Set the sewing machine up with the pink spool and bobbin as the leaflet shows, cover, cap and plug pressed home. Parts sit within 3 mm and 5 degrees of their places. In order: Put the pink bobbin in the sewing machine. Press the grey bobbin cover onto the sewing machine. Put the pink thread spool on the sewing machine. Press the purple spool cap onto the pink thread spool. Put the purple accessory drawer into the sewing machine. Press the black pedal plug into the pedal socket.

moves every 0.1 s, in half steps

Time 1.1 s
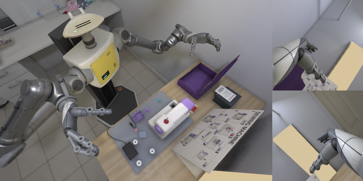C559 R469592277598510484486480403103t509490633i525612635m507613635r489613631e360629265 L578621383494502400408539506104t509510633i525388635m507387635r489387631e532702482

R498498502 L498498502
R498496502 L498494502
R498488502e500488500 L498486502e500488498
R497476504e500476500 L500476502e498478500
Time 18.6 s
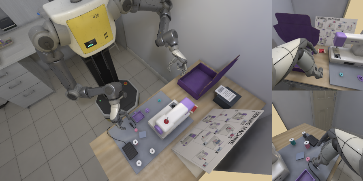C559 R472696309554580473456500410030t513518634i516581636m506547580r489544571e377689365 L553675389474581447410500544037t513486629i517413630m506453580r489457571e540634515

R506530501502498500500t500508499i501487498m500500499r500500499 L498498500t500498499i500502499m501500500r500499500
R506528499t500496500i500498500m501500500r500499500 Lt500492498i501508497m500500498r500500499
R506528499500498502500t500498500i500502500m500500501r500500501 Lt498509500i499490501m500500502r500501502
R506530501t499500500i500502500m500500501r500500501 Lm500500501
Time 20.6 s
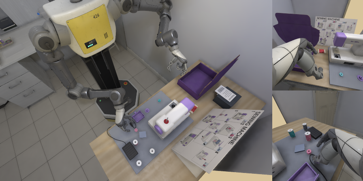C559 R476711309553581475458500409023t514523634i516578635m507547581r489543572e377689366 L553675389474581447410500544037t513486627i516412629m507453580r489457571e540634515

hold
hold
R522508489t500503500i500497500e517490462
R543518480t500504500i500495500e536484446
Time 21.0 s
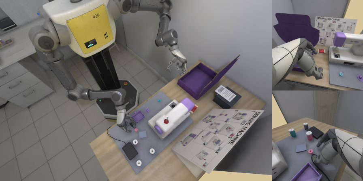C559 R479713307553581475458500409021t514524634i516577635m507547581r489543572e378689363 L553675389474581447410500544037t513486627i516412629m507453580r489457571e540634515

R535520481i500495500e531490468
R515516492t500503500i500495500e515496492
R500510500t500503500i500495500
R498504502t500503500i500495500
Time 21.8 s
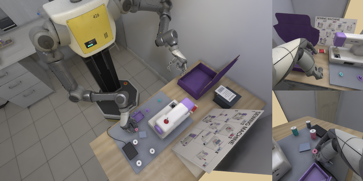C559 R483716306553581475458500409010t515530634i517565636m507547581r489543572e382687359 L553675389474581447410500544037t513486627i516412629m507453580r489457571e540634515

Rt501505500i500495500
Rt500503500
R498488500t500505499i500496498m500500499r500500499
R504472503t501510497i502492496m500500496r500500497e511498491
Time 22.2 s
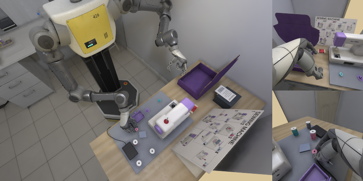C559 R483715306553581475458500409007t515531635i517562635m507547580r489543571e382687359 L553675389474581447410500544037t513486627i516412629m507453580r489457571e540634515

R520452513500498500500t500508498i501493498e522490471
R537440523500496500500t500505499i500496499m500500496r500500497e539486467
R554436534500496500500t500503499m500500497r500500497e559486482
R567440541500494500500t500504499m500500497r500500497e573488498
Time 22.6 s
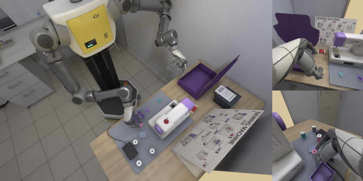C559 R493702311554581477460500408007t515531634i517562635m507547575r489543567e389685354 L553675388474581447410500544037t513486627i516412629m507453580r489457571e540634515

R578454549500492500500t500504499r500501498e580486507
R584470552500492500500e581484513
R586482552500492500500e580482517
R585490554500490500500e576480518
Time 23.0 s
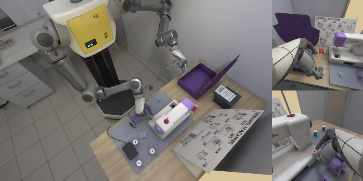C559 R509697321554581479465500406007t515531634i517562635m507547574r489544565e407682357 L553675389474581447410500544037t513486627i516412629m507453580r489457571e540634515

R587494554500490498500e576472504
R587496554500490498500t500506499i501496499e575458480
R587496554500490498500t500507498i501495498m500500499r500501499e579446466
R586498552502492500500t500507498i501494498m500501498r500501498e583440469
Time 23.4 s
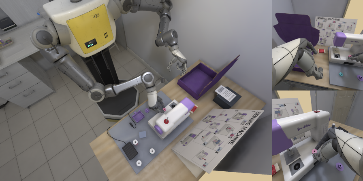C559 R529696333556581483471499404007t515531634i517562635m507547573r489545565e423674354 L553675389474581447410500544037t513486627i516412629m507453580r489457571e540634515

R584498552502492500500t500508498i501493498m500501497r500501498e584434475
R574498546502492500500t500508498i501492497m500500497r500501497e577434482
R552506533502492498500t500508498m500500497e554448487
R526514518t500509498r500501498e531468492
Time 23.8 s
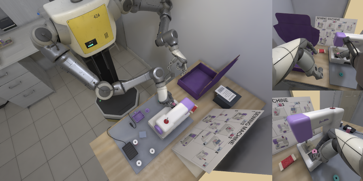C559 R546698343557581486477500403007t515532634i517561635m507548569r489546562e438661350 L553675389474581447410500544037t513486627i516412629m507453580r489457571e540634515

R507510505t500509498i501492498m500501498e515484496
Rt500509498r500500499e508494499
Rt500508498i501493498
Rt500505499i501495498m500499501r500499501
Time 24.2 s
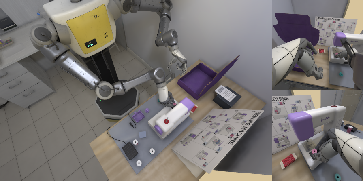C559 R547699343557581487477500403007t516532634i517562636m507549568r489546560e440659349 L553675389474581447410500544037t513486627i516412629m507453580r489457571e540634515

Rt500504499m500499503r500499503
R494506497t500504499i501496499m500499504r500499503e501498496
R492514497498500498500t499505499r500499503e499496490
R492516497t499505499m500500502e501494490
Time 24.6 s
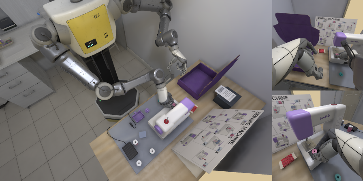C559 R546701343558580486477500403007t515532634i518562636m507548572r489545564e439659348 L553675389474581447410500544037t513486627i516412629m507453580r489457571e540634515

R496512497t499505499e503492492
R498510500t499504499m500500501e505492495
R498508502t499504499e503490494
R496506501t499503499i500494498
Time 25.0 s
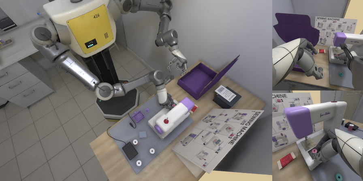C559 R546703342558580486477500403006t516533634i517563636m507548573r489545565e440657346 L553675389474581447410500544037t513486627i516412629m507453580r489457571e540634515

Rt499504499i501493498
Rt499505499m500500499
R498502500t499506499i501492498r500501499
Rt499507499i501491497m500500498r500501498
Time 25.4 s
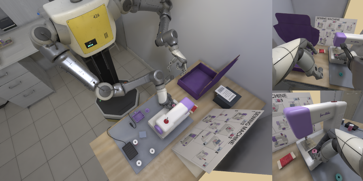C559 R546703342558580486477500403006t516533634i517562636m507548572r489545564e440657346 L553675389474581447410500544037t513486627i516412629m507453580r489457571e540634515

Rt499505499i501493498
R497502504t500502499i501498499m499500500r500499500
R499502506500500500500t500499500i500501500m500500501r500499502e508492499
R499502506e508490497
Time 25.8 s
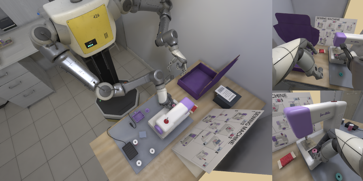C559 R546703343558580486477500403006t516534634i517565636m507548572r489545564e440657346 L553675389474581447410500544037t513486627i516412629m507453580r489457571e540634515

Rt500497501i500500499r500500501
Rt499496500
Rt499494500i500502500
Rt499493500i500503500
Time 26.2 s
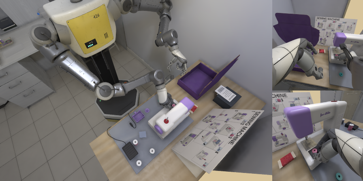C559 R547703343558580486477500403007t516533633i517565635m507548572r489545565e441656345 L553675389474581447410500544037t513486627i516412629m507453580r489457571e540634515

R496498501t499492501
R496488501t498492501e505490493
R492474503t499492501i499503501e501494492
R479468505t499494501
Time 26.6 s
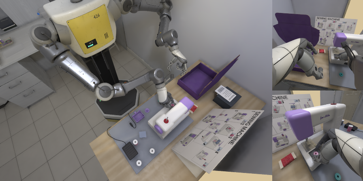C559 R546700343558580486477500403017t514525634i517568636m507548572r489545565e441655344 L553675389474581447410500544037t513486627i516412629m507453580r489457571e540634515

R467468508t500502500i499503500m500499503r500499503
R465474507t501505500m500499506r500499504
R471480504t501506500i500501499r500499505
R483488504t501504500 L498498500
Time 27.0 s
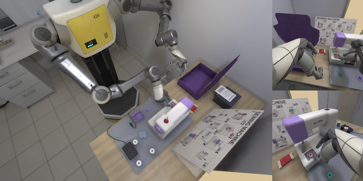C559 R539695345558580486477500403013t515529634i517570635m507547578r489543570e436657341 L553675389474581447410500544037t513486627i516412629m507453580r489457571e540634515

Rm499500502r500500502
Rm499500502
Rt500501500
R494498497500498500500t499497500i499504500 L494496497
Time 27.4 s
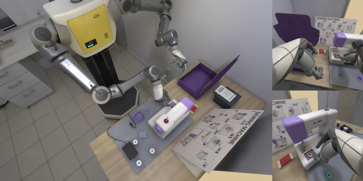C559 R539695345558580486477500403012t515531634i517571635m506547580r489543571e436657341 L553675389474581447410500544037t513486627i516412629m507453580r489457571e540634515

R476496485500490502500 L481496477500496500500
R454492469501482506500 L466496453502490498500
R434490455501472508500e428488418 L449494430502486498500
R421488445501466510500e413476401 L437492415502484498500
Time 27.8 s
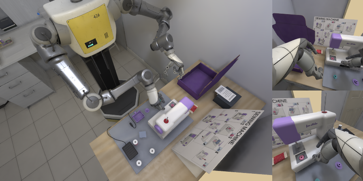C559 R528694338555583495493499400017t515527634i516574635m506547580r489543571e426657330 L545674377479581446407500536037t513486627i516412629m507453580r489457571e540645504

R415486440498464512500e404470402 L434494408504482499500
R415484442498462512500e401464412 L434496408504482499500
R417484444496462512500e398452417 L436502410503482496500
R415486444494462511500e397444425 L435508412503482496500
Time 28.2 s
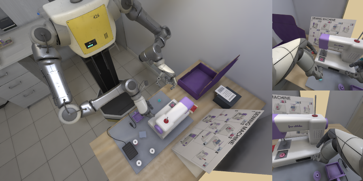C559 R510692326547588508520497402017t515527634i516574635m506547580r489543571e404649310 L532674358487583446403501523037t513486627i516412629m507453580r489457571e537663474

R415486442494462511500e396438433 L435514412504482499500e460544361
R415486442494462511500e395432443 L433520412504482499500e454534367
R417484444493464509500e398428452 L435524412502482498500e448528378
R417486444493464509500e400424460 L439528415502484498500e443520385
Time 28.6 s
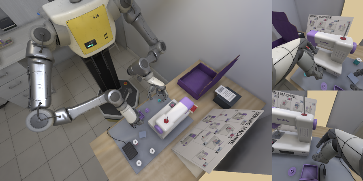C559 R492689314537592514546495412017t515527634i516574635m506547580r489543571e381635298 L518679338496584446400501510037t513486627i516412629m507453580r489457571e526672446

R417486444493464509500e403422471 L441532417504484501500e440514393
R417486446493462509500e408418479 L441536417502482500500e435506398
R418486446492462511500e415416486 L441538417502482498500e432500406
R419486445492464511500e424414494 L442542419502484498500e431496412
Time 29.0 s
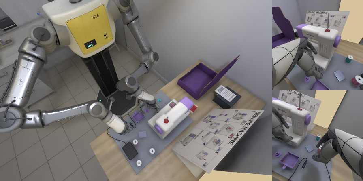C559 R475687304527595517567494426017t515527634i516574635m506547580r489543571e361618294 L507687322502586448400501498037t513486627i516412629m507453580r489457571e512673424

R418486446493464509500e432414499 L446550424502486500500e430492422
R418486446491464509500e441414502 L451558431502486500500e433490430
R418486446491464509500 L461572444500488500500e441492447
R420486447492462511500 L471582460500492500500e450494465
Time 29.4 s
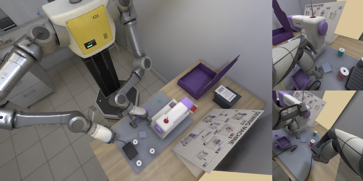C559 R454685291515598517587495450017t515527634i516574635m506547580r489543571e347600295 L495702306509587451401502487037t513486627i516412629m507453580r489457571e497672409

R422486449492462511500 L483574477500494502500e475492476
R424486451493466509500 L493556491e496490483
R437488461493472507500 L500530498e503492490
R455490472495480507500 L502508502e503496496
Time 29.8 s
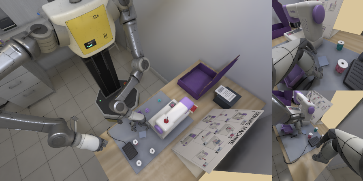C559 R439682281506599514596498472017t515527634i516574635m506547580r489543571e343581296 L493712303509587451401502485037t513486627i516412629m507453580r489457571e494670406

R478496487497490506500 L501500504500500500500
R495498495
R500500502
hold
hold
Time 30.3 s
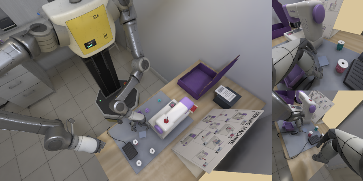C559 R437682280504599513597500474017t515527634i516574635m506547580r489543571e346576296 L493712303509587451401502485037t513486627i516412629m507453580r489457571e494670406

hold
R501498504 L501498504
R503498506 L503498505
R503498506 L503498505
hold
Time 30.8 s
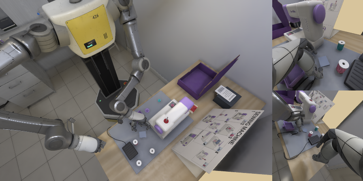C559 R438682280503599513597500474017t515527634i516574635m506547580r489543571e346576296 L494712303509587451401502485037t513486627i516412629m507453580r489457571e494670406

R501498504
hold
L500502500t500498499i500501498
L505514478502500500500t501495495i500505495e504476470
L512524459i500505495e507458448
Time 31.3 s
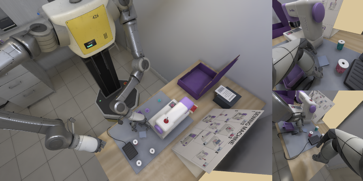C559 R438682280504599513597500474017t515527634i516574635m506547580r489543571e346577296 L494714301509587451401502485034t514484625i516415626m507453580r489457571e495668404

L511522465502500500500i501505497e504462456
L506518485t500499499i500504499e501478476
L502510498t500499500i500505500e502488488
L501504504t500498500i500505500e503490490
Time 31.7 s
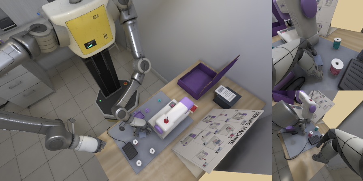C559 R438683280504599513597500474017t515527634i516574635m506547580r489543571e346577296 L495718296509587452401502485029t514481622i517420623m507453580r489457571e496663398

Lt501496500i501505500
Lt501496500i500499500
Lt500499500i500501499
Lt500497500i501505499m500500498r500500498
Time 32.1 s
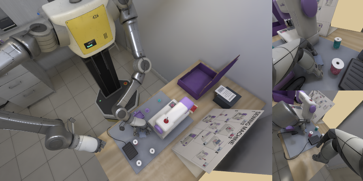C559 R438682280504599513597500474017t515527634i516574635m506547580r489543571e346577296 L495719296509587452401502485025t515479622i517423623m507453580r489457571e496663397

L500496502t500497500i501506499m500500496r500500497
L499484504t500496500i501506499r500500497e509490493
L499470506t500495499i500505499m500500497r500500497e517488492
L496450516500498500500t500495499i500505499m500500497r500500497e522492499
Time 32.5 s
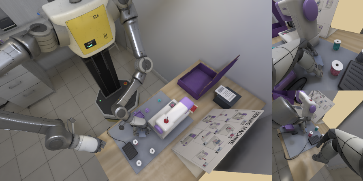C559 R438682280504599513597500474017t515527634i516574635m506547580r489543571e346577296 L495716296509587452401502485023t515479622i518426623m507453576r489456568e499661397

L492434527t500496499i500503499m500500497r500500497e523496507
L497422540500494500500t500497499r500499498e527498512
L505418551500490500500t500496499e528500516
L528434562500484500500i500504499m500500499r500499499e531506524
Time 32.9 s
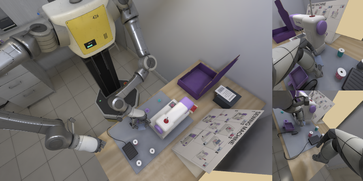C559 R438682280504599513597500474017t515527634i516574635m506547580r489543571e346577296 L495700304511587452402502481023t515479622i517425623m507453573r489456565e505661400

L551454570500478500500t500495500i501505499m500499498r500499499e532510535
L565476573502476500500t500494499m500499498r500499498e531512539
L571488572502474500500t500494499i501506498m500499498r500499498e522522545
L575496569500474498500t500494499m500500498r500499498e485548554
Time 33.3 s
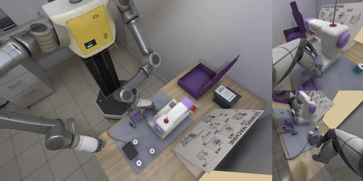C559 R438682280503599513597500474017t515527634i516574635m506547580r489543571e346577296 L510693320519587455407501463024t515479622i518425624m507452570r489454562e512665410

L580502567500474498500t500494499m500500498r500499498e458558557
L582508566500472498500m500500498e465544550
L584510562500472498500e485526538
L587512554500474498500
